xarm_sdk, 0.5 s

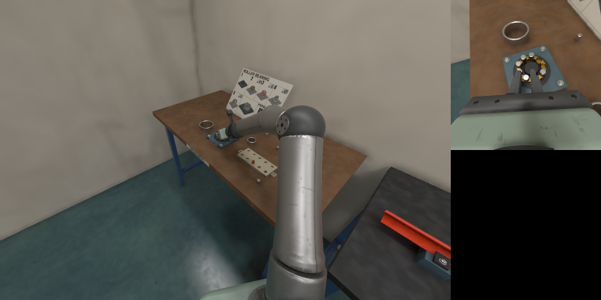R 776 13 56, 75 22 -62, 28 -96 0, 17. Base. Head -10 40. Camera 16 135 592, 75 -13 -64, -18 -98 0
arm.set_servo_cartesian([776.2, 13.5, 56.4, -179.7, -51.8, 15.7])
arm.set_gripper_position(134)
base.move(0.0, 0.0, 0.0)
head.move(-10.1, 40.1)

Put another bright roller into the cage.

arm.set_servo_cartesian([719.7, -5.4, 77.8, -179.7, -51.9, 16.8])
arm.set_gripper_position(219)
